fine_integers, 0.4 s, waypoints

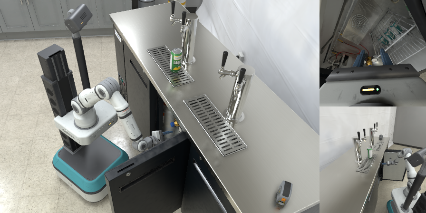R 622 193 777, 34 90 -26, 56 -42 -71, 45. Camera 1256 -775 2192, -42 56 -71, 79 62 2
62199,19263,77677,-18741,-3626,-7602,4541

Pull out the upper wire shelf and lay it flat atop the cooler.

66793,20731,71258,-18207,1509,-3783,4541
